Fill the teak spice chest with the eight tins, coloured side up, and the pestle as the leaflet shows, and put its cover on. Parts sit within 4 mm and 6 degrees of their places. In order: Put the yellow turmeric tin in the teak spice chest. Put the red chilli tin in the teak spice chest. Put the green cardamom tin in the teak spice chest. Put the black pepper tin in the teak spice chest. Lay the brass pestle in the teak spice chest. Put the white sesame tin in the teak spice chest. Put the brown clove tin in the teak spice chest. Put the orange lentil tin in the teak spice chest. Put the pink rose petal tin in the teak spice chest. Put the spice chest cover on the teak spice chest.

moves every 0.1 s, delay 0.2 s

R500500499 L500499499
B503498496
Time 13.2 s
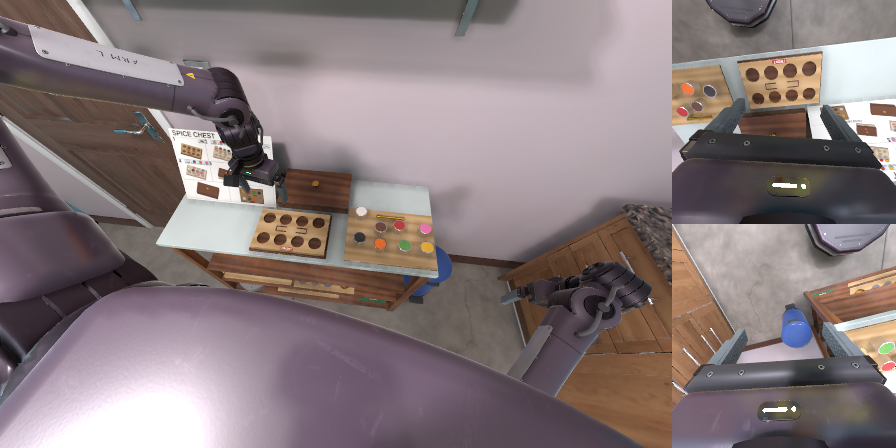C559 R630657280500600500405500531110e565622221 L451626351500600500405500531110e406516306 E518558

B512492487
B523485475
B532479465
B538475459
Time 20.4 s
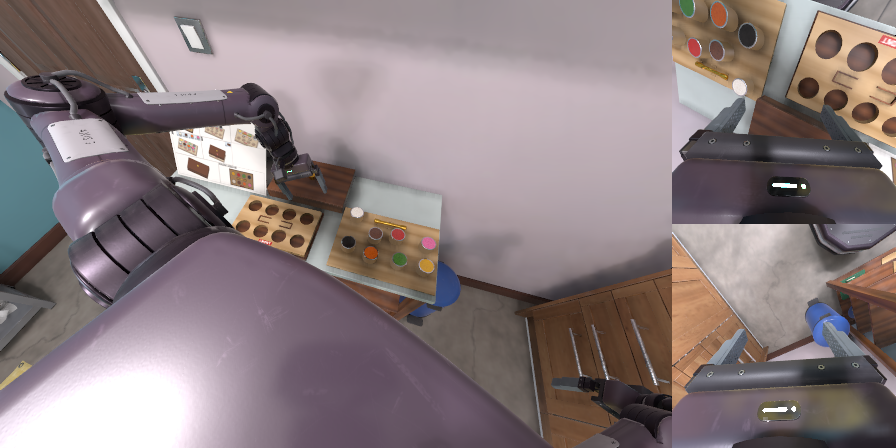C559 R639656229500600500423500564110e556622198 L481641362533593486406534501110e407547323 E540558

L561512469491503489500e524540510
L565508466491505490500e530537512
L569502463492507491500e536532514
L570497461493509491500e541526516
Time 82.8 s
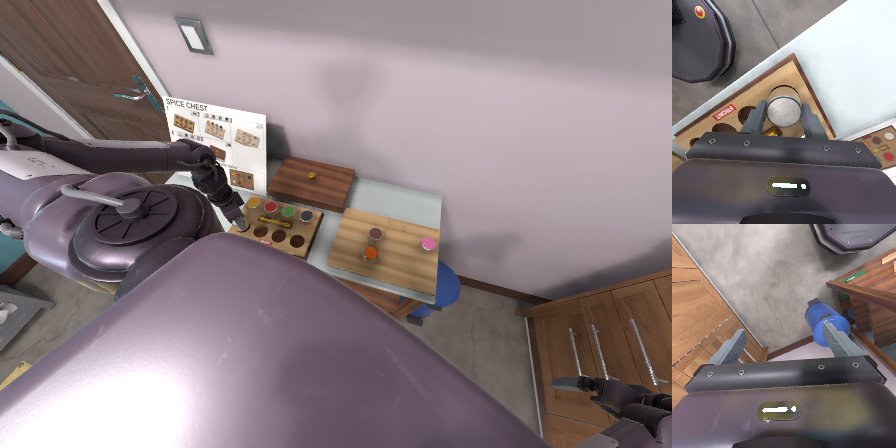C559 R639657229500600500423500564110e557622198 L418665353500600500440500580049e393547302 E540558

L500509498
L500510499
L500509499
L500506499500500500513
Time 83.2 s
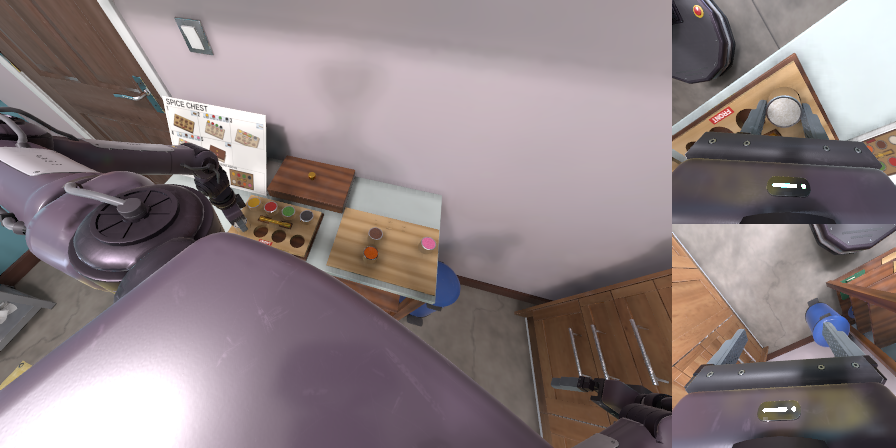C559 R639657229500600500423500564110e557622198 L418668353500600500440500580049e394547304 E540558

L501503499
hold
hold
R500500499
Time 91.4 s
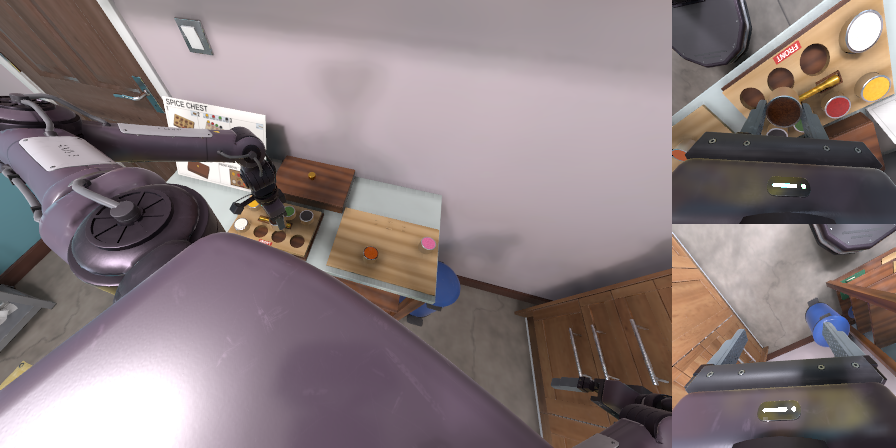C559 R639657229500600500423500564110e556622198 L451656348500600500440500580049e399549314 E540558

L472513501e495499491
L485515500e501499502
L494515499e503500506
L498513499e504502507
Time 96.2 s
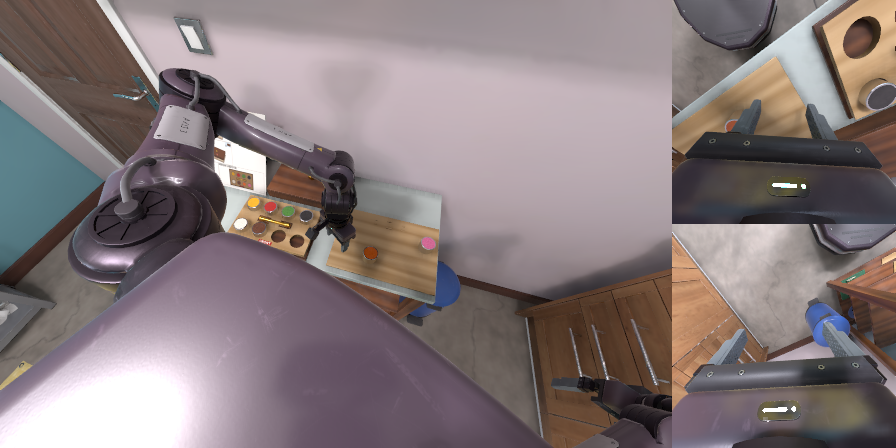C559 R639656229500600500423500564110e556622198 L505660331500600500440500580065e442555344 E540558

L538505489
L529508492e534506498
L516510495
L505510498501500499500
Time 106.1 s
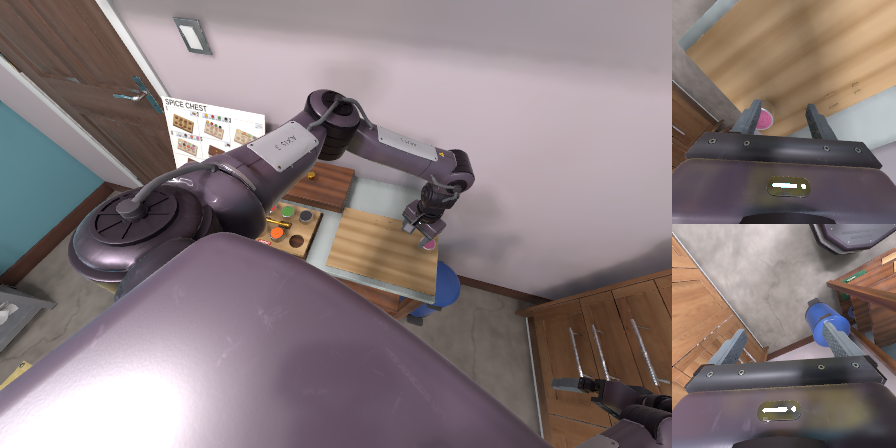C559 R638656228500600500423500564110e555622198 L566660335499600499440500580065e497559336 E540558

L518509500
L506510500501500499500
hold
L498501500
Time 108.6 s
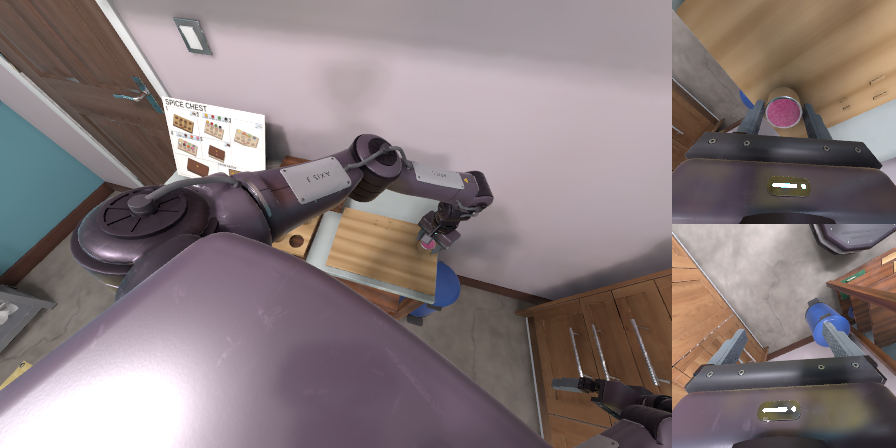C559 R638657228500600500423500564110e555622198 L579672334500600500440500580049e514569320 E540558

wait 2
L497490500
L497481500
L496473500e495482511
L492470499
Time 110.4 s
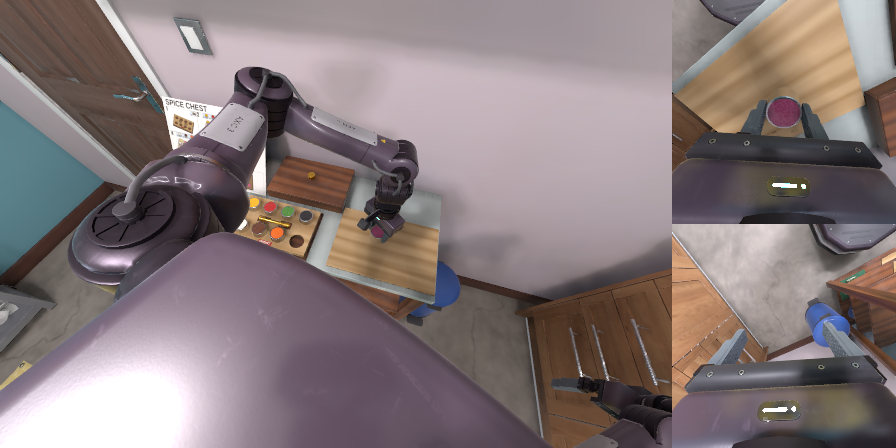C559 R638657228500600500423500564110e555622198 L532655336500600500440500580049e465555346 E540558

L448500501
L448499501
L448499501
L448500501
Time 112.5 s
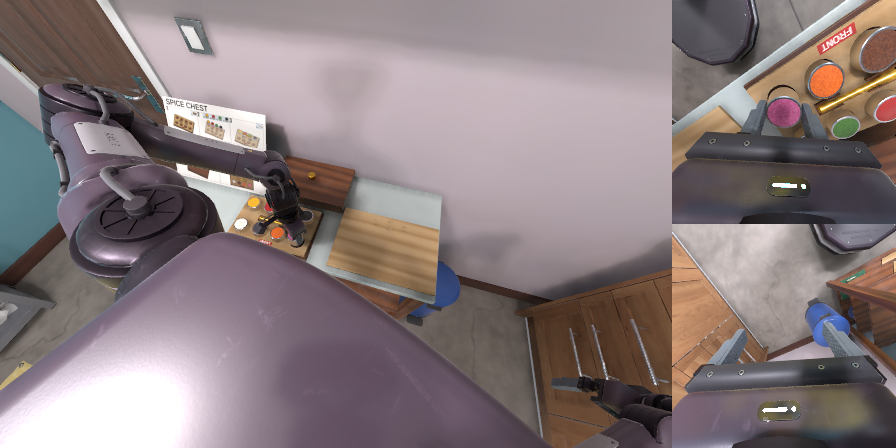C559 R639657229500600500423500564110e556622198 L467665339500600500440500580049e409551325 E540558

hold
L500503498
L500508498
L500510499
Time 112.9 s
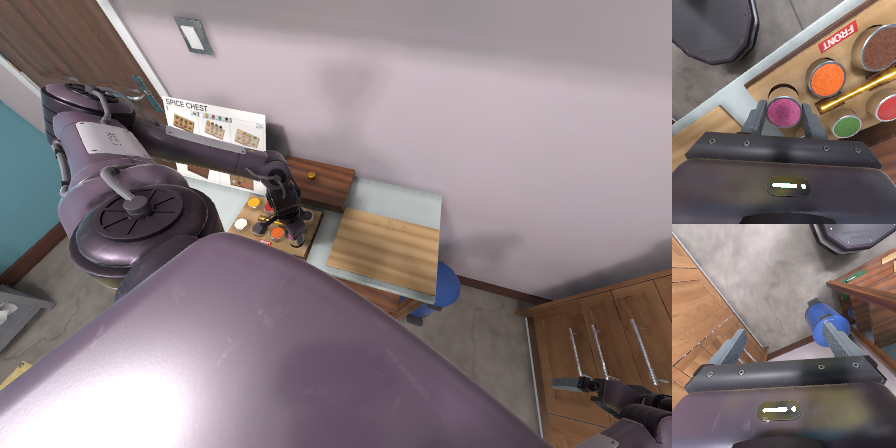C559 R639657229500600500423500564110e556622198 L468665339500600500440500580049e409551325 E540558

L499510499
L499509499
L500507499500500500513
hold
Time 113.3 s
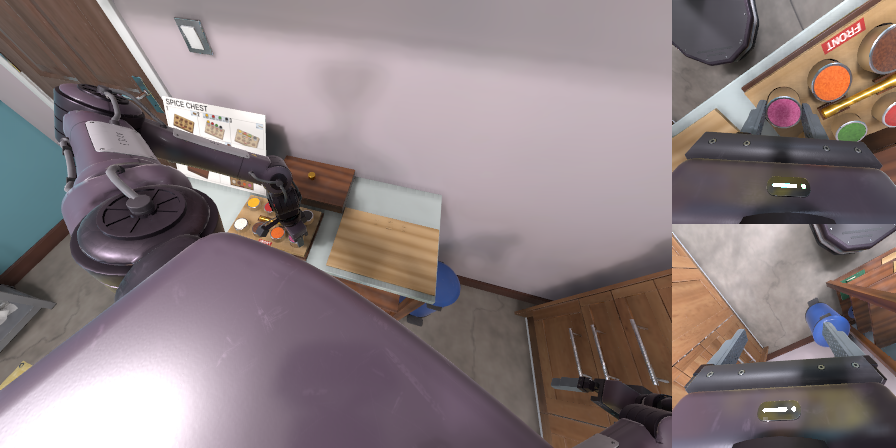C559 R639657229500600500423500564110e556622198 L468669339500600500440500580049e411552327 E540558

L500500498
hold
hold
hold
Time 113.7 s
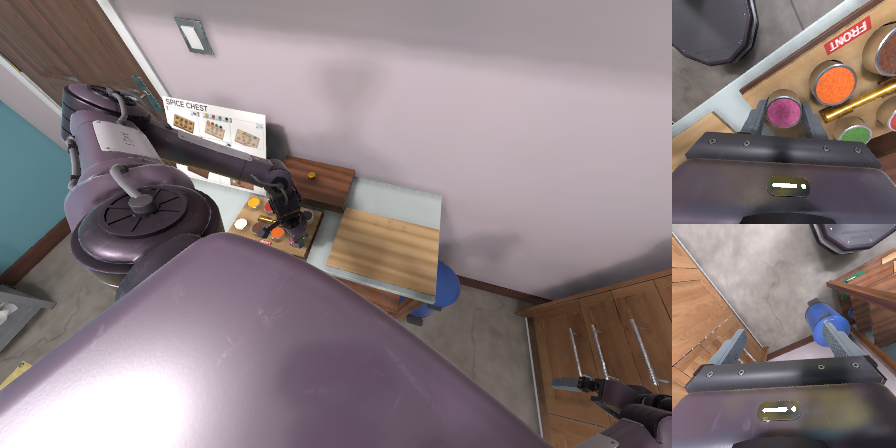C559 R639657229500600500423500564110e556622198 L468672339500600500440500580054e412553328 E540558

hold
hold
L500490499500499500500
L500480500500498500488
L501473505500497500500
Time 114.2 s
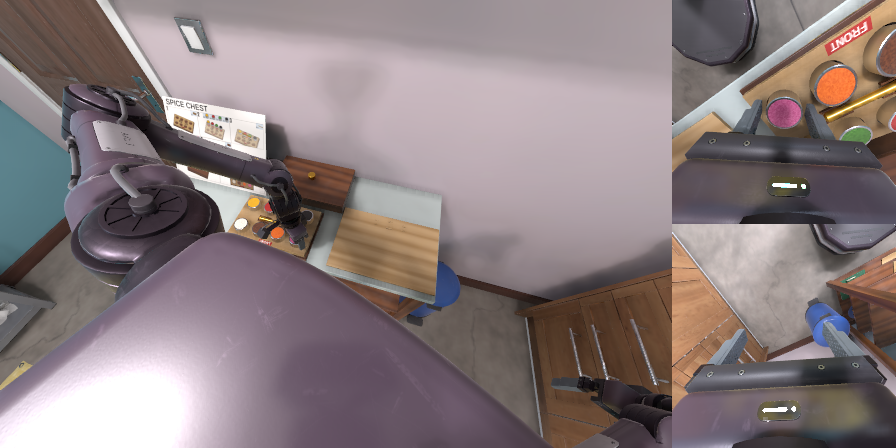C559 R639657229500600500423500564110e556622198 L468672338500600500440500580062e412553328 E540558

L502471512500497500500
L503476526500497500500
L505482539500496500500
L507490548500495500500e518499518
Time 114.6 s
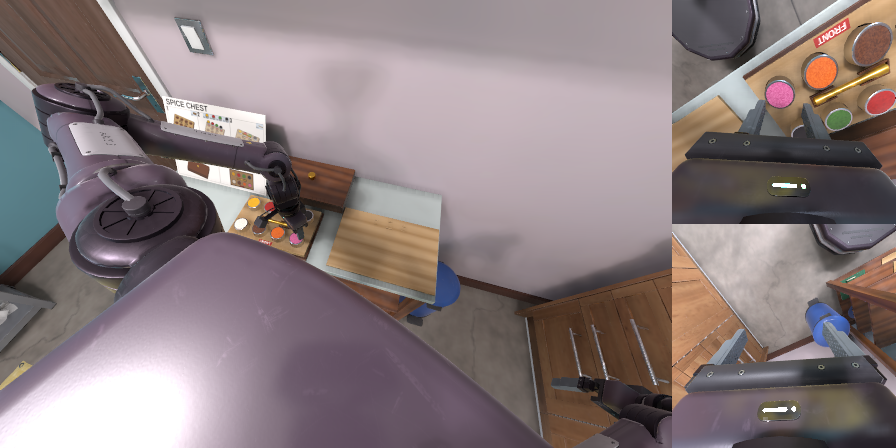C559 R639657229500600500423500564110e556622198 L468661341500600500437500578052e408551325 E540558

L507496552500494500500e525498522
L507498553500495500500
L507498552501495501500
L507498551501495501500
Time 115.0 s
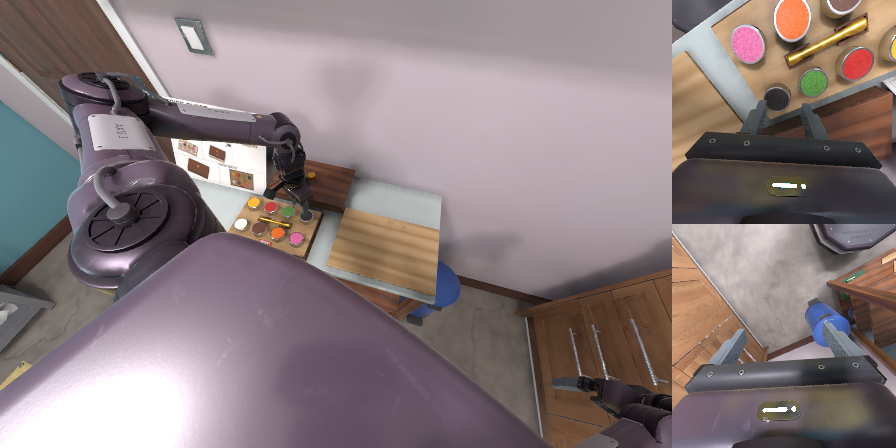C559 R639657229500600500423500564110e556622198 L471656362500600500431501573050e415550330 E540558

L507499551501495500500
L507500551501495500500
L506500548500495500500
L505500540501496500500
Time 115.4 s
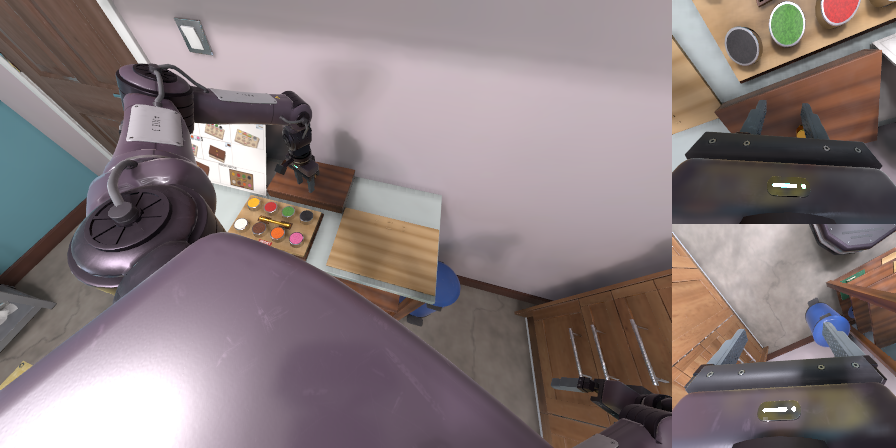C559 R639657228500600500423500564110e556622198 L474656388500600500425500567050e428551339 E540558

L504502529501497500500
L501505516
L500506505
L499504500
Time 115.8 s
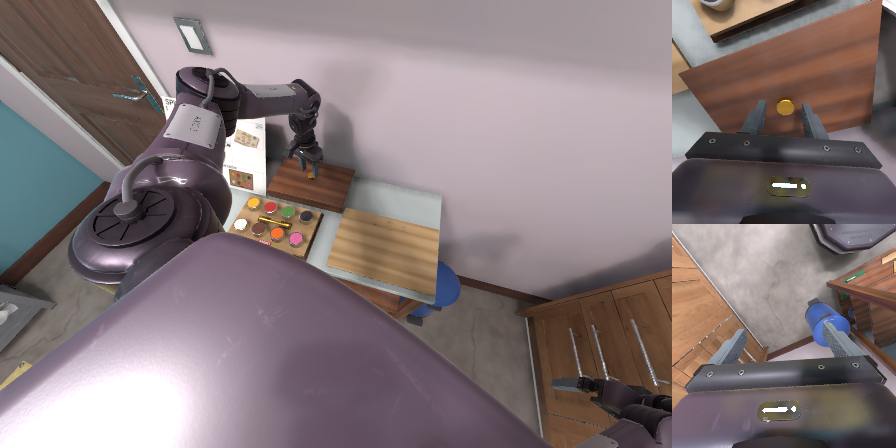C559 R638657228500600500423500564110e556622198 L477658405500600499422501562050e445554344 E540558

hold
hold
hold
hold
L500498498
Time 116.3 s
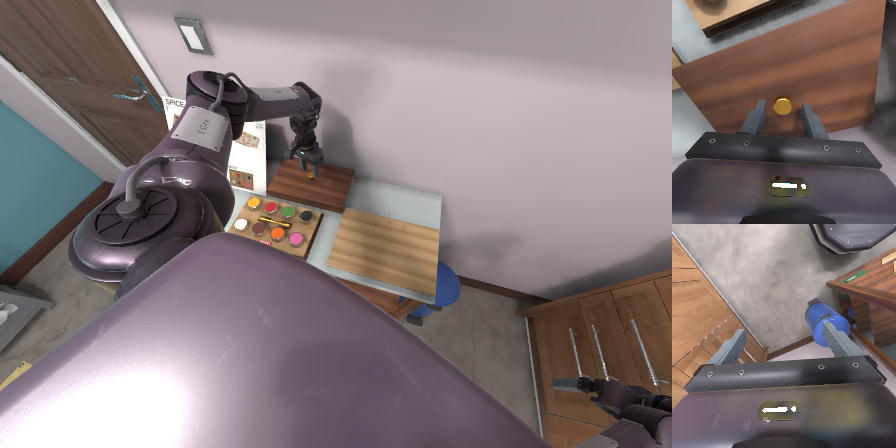C559 R639657228500600500423500564110e556622198 L477659406500600500422500562050e448556345 E540558

L500498497
hold
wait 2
L501506499
L502513499
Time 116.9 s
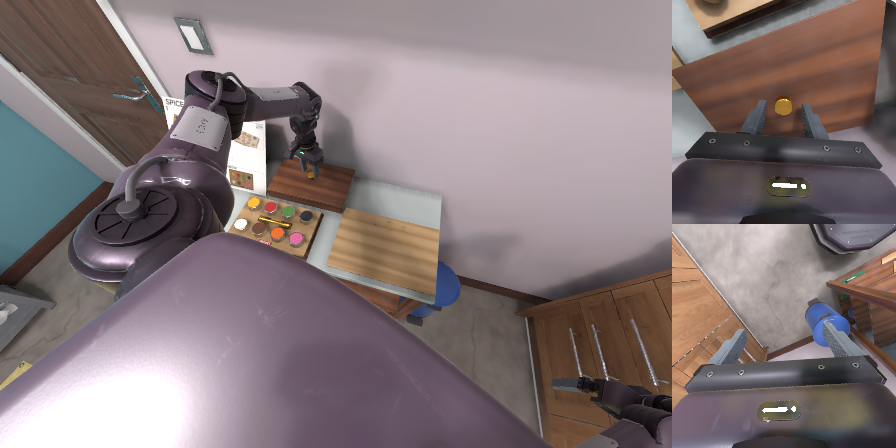C559 R639657228500600500423500564110e556622198 L477659405500600500422500562050e448556345 E540558

L502514499
L502511500
L501506499
hold
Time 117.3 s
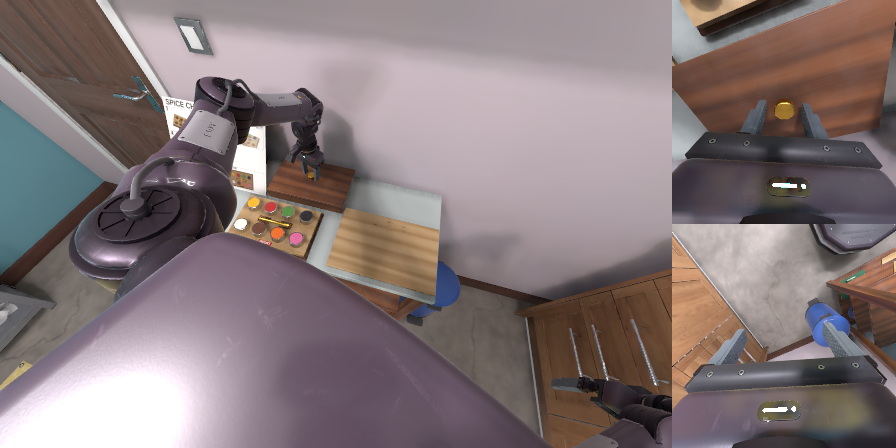C559 R639657228500600500423500564110e556622198 L477664406500600500422500562050e451559345 E540558

hold
L500498498501500500460
L500499498501500500460
L500499499500500500460
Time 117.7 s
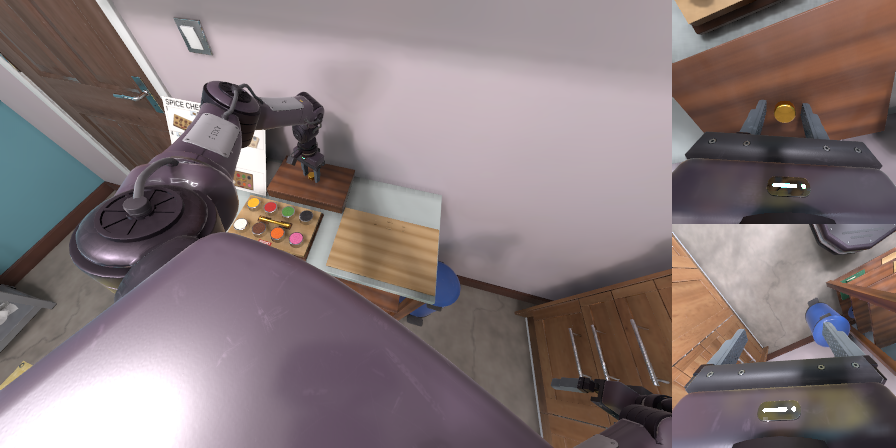C559 R639657228500600500423500564110e556622198 L477666406500600500422500562050e452560345 E540558

hold
hold
L500499498500500500464
L500499497
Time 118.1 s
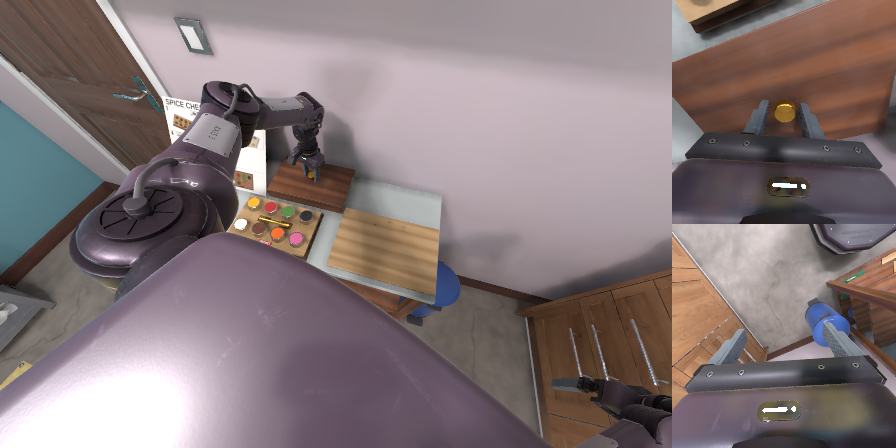C559 R639657228500600500423500564110e556622198 L478666406500600500422500562036e452560345 E540558

hold
hold
hold
hold
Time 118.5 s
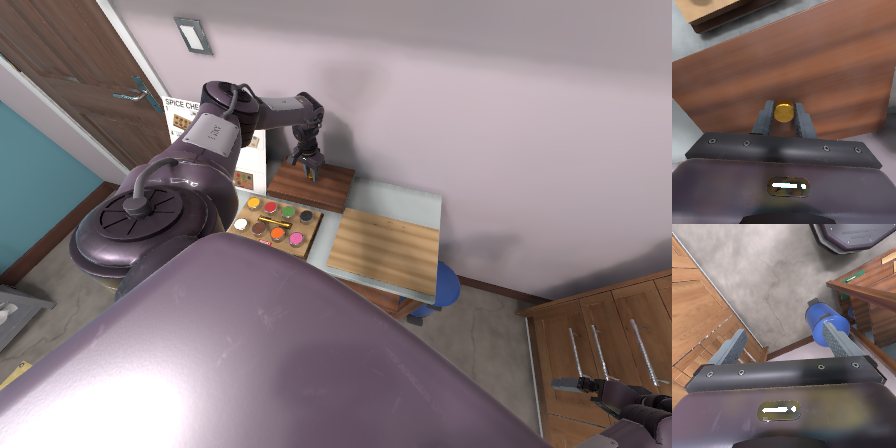C559 R639657228500600500423500564110e556622198 L478666406500600500422500562029e452560345 E540558

hold
L500491498
L500483498e498489502
L500473499
L500466498
L499469495
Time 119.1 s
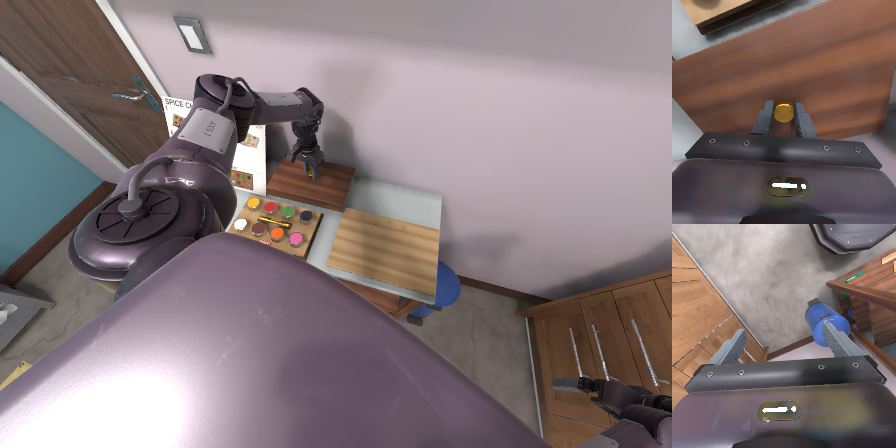C559 R638656228500600500423500564110e556622197 L477663405500600500422500562029e450558344 E540558

L498477491
L495484482
L492489472
L488493462
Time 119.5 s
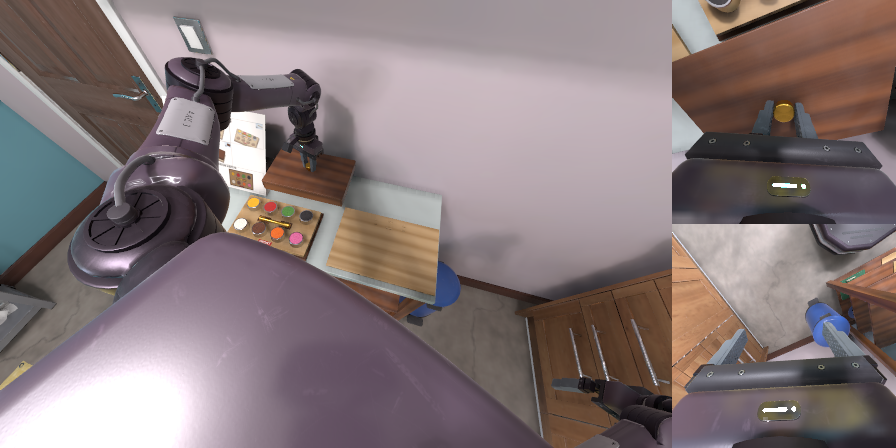C559 R639656228500600500423500564110e556622198 L477651404500600500422500562029e444551344 E540558

L486496456
L486497453
L486498452
L486498453
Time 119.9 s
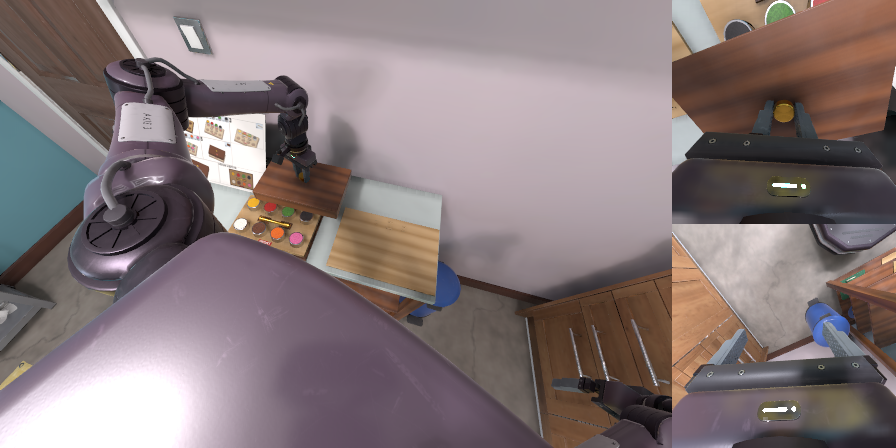C559 R639656228500600500423500564110e556622198 L471649387500600501422500562029e427549338 E540558

L486498454
L484498457
L480499461
L476498471
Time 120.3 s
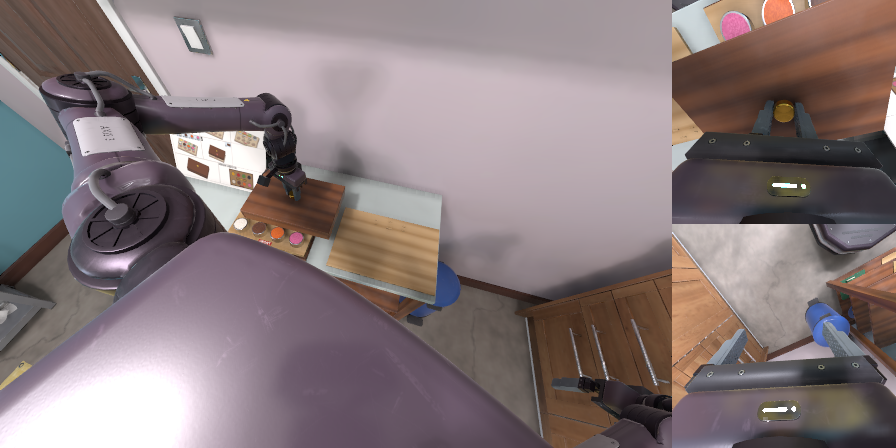C559 R639656228500600500423500564110e556622198 L465649367500600501422500562029e412549328 E540558

L474498483
L472500493
Re501499500 L472504499e490502486
L480509500500499501500e495502493
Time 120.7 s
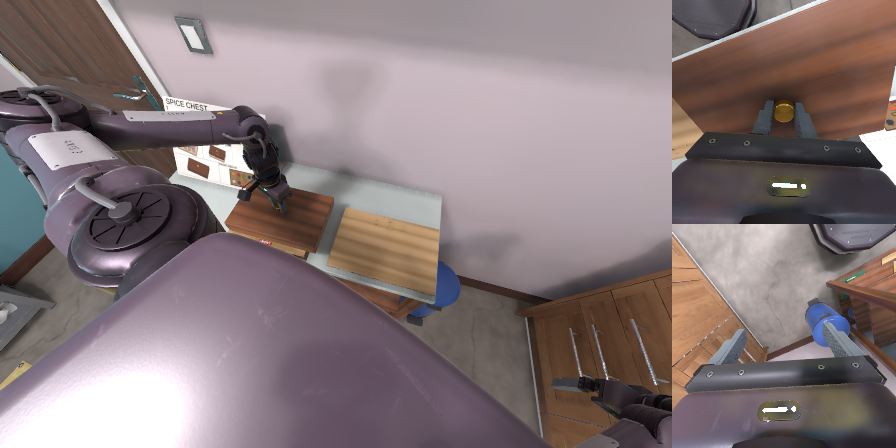C559 R639656229500600500423500564110e556622198 L454649357500600500422500563029e401549317 E540558

L489512500e501502500
L494512499
L499509499
L500505498
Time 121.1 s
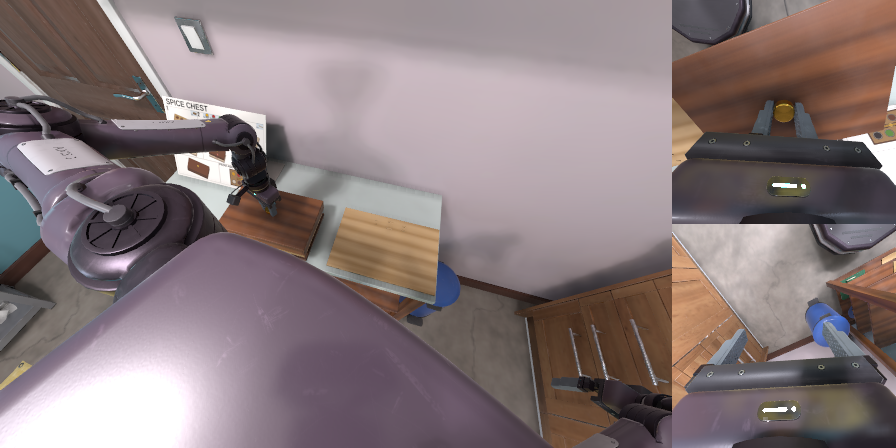C559 R639656229500600500423500564110e557622198 L446654357499600500422500562029e399549313 E540558

hold
hold
L500497498
hold
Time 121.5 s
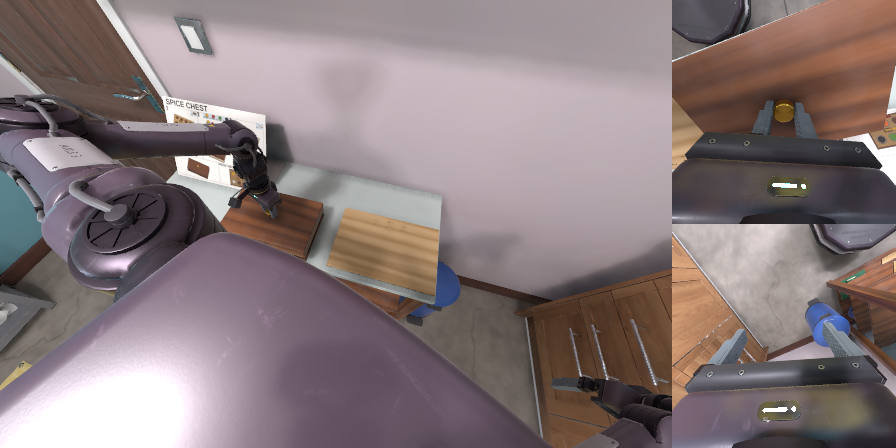C559 R639657228500600500423500564110e556622198 L446657357499600500422500562029e399549314 E540558

L500500499
L501503499
L501503498
L500503498
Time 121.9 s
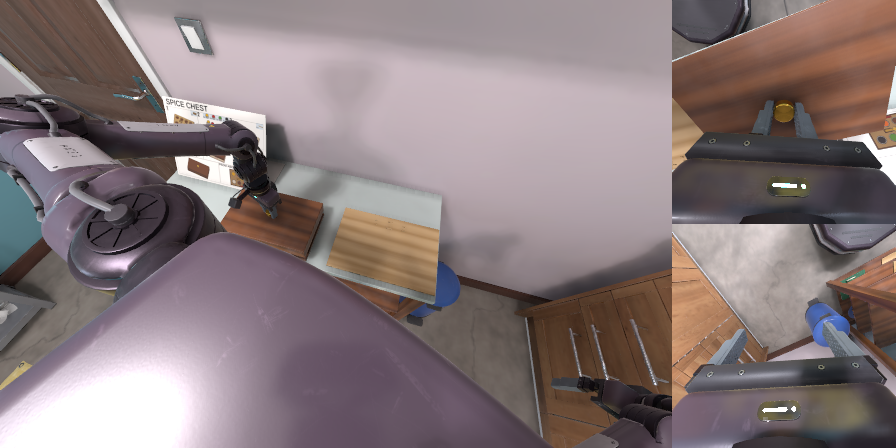C559 R639657229500600500423500564110e556622198 L446658357499600500422500562029e400549314 E540558

L499503498
L499503498
L500502499
L501502499
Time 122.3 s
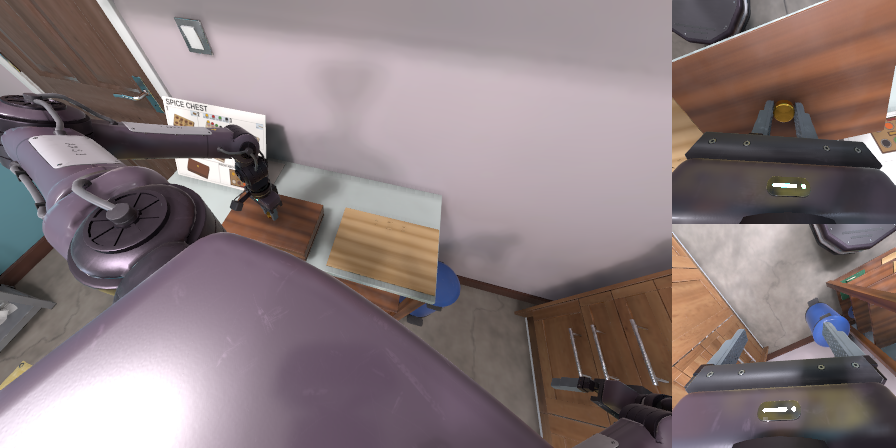C559 R639657229500600500423500564110e556622198 L446660357499600500422499562029e400549315 E540558

L501502499
L500502498
L500501498
hold
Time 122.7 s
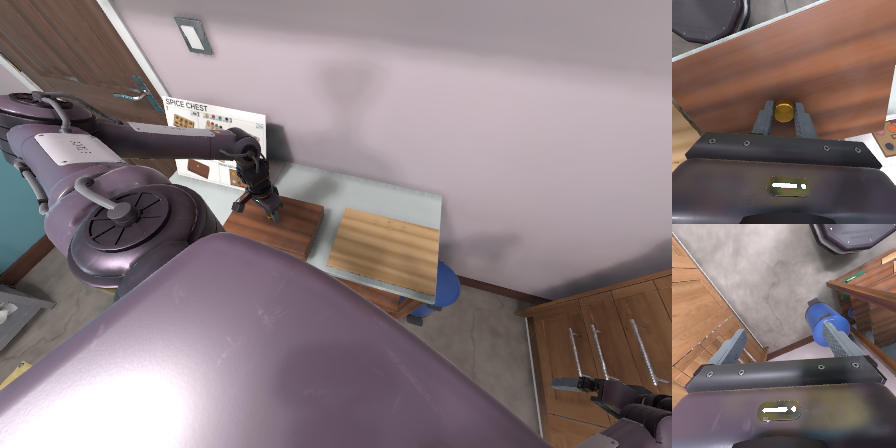C559 R639657228500600500423500564110e556622198 L446662357499600500422500562029e401549316 E540558

hold
L499500498500500500523
hold
hold
hold
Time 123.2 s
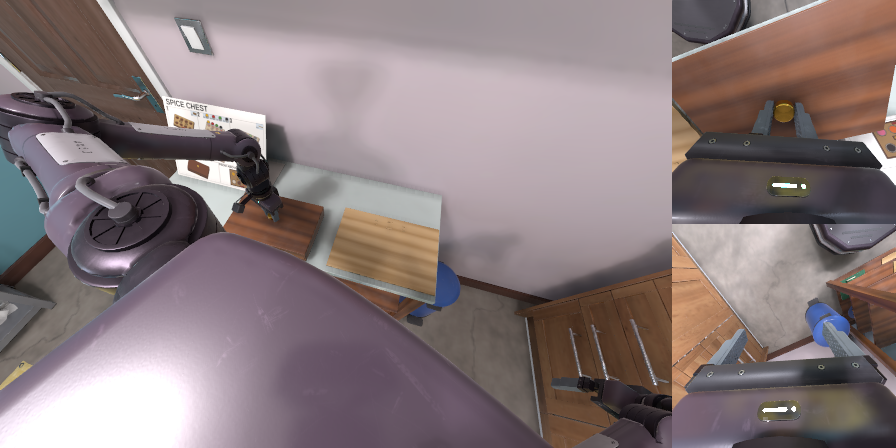C559 R639657229500600500423500564110e556622198 L446663357500600500422500562029e401550317 E540558

hold
hold
L501497499
L501491499
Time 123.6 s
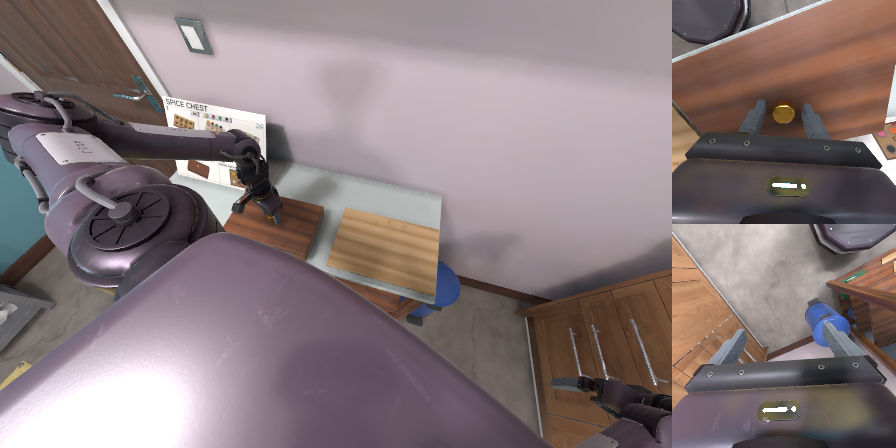C559 R639657229500600500423500564110e556622198 L446663357500600500422500562052e401549317 E540558

L500482499501500500538
L500471499
L500463499
L500462499
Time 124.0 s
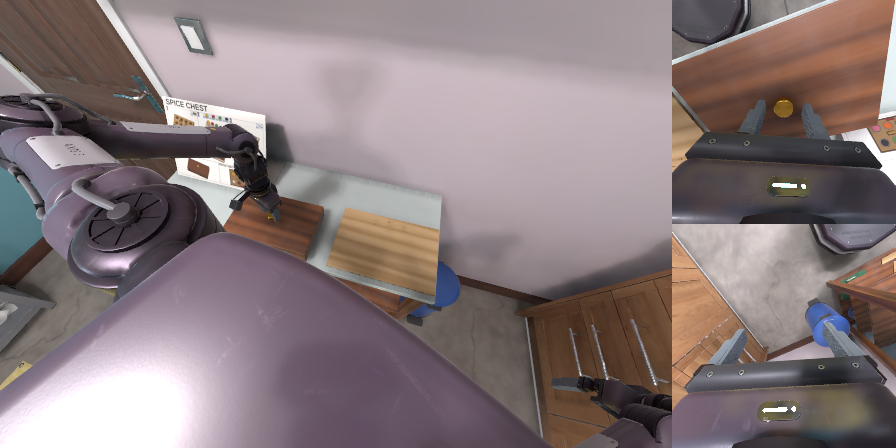C559 R639657229500600500423500564110e556622198 L446658357500600500422500562052e400549315 E540558

L501465499
L501474499
L500484498
L500492498
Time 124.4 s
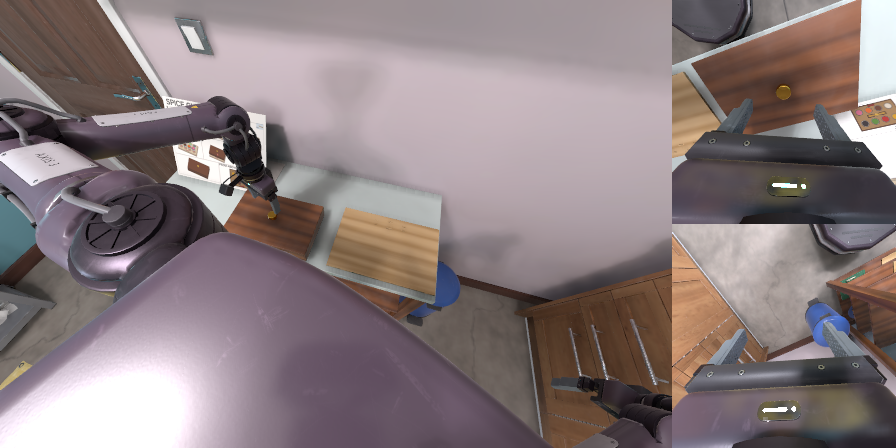C559 R639657229500600500423500564110e556622198 L446642357500600501422499562090e396549309 E540558

hold
hold
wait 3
L501499500
hold
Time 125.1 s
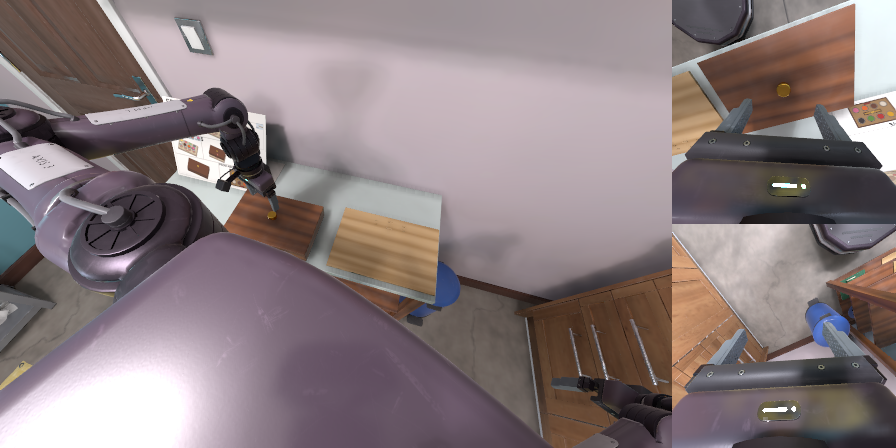C559 R639657229500600500423500564110e556622198 L446639357500600500422499562090e396549308 E540558

hold
hold
hold
hold
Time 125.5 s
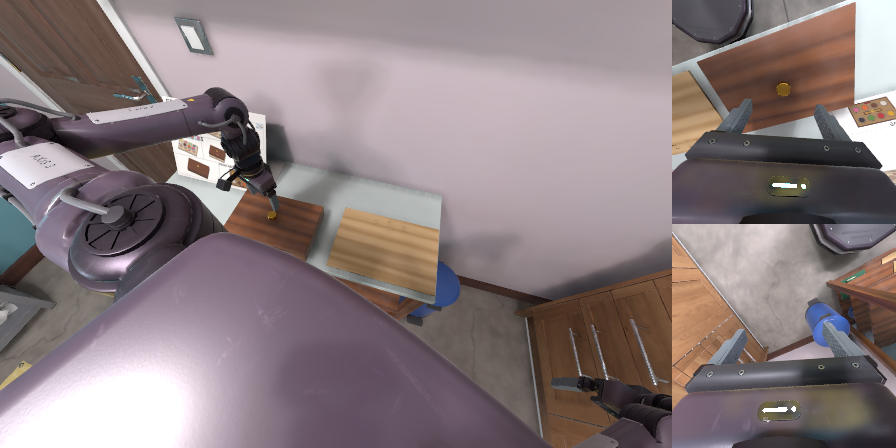C559 R639657229500600500423500564110e556622198 L446639357500600500422499562090e396549308 E540558

hold
hold
hold
hold
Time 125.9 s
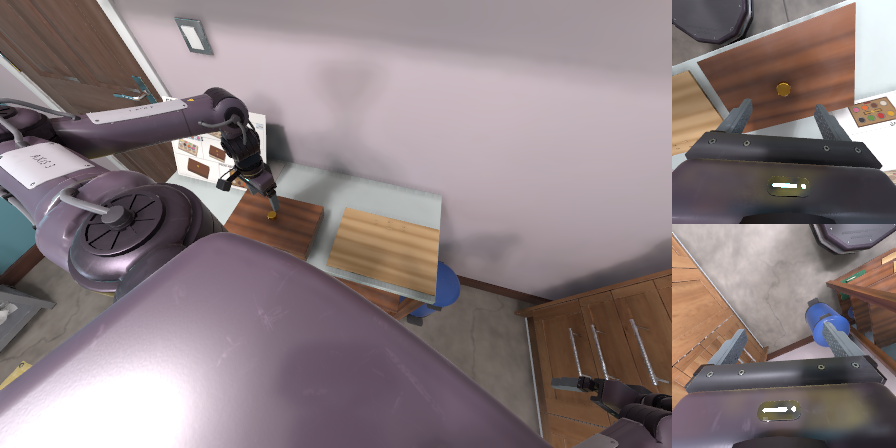C559 R639657229500600500423500564110e556622198 L446639357500600500422499562090e396549308 E540558

hold
hold
hold
hold
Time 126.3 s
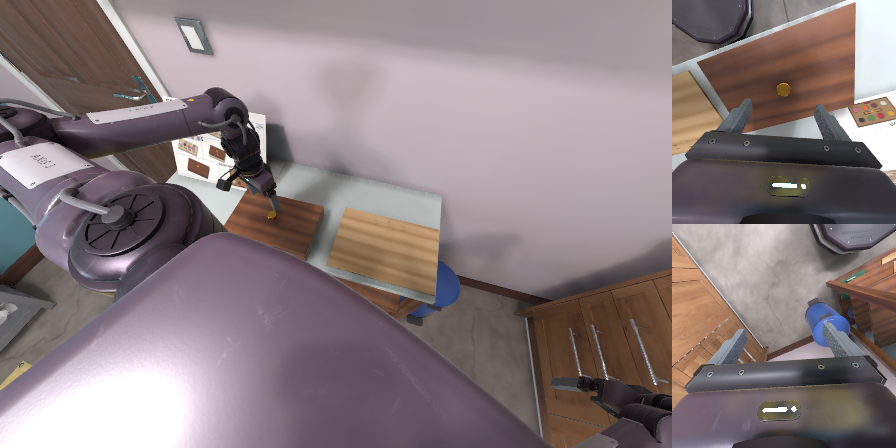C559 R639657229500600500423500564110e556622198 L446639357500600500422499562090e396549308 E540558

done
